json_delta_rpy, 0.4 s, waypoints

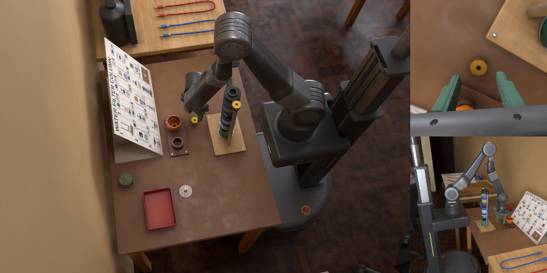R 427 -157 68, 0 0 -100, -56 83 0, 51. Base. Camera 579 608 1499, -11 -42 -90, -98 19 3

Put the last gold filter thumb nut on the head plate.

{"arm": {"position": {"x": -0.6, "y": 0.0, "z": -50.7}}, "base": {"forward": -0.2, "left": 0.1, "turn_left": 0.0}}
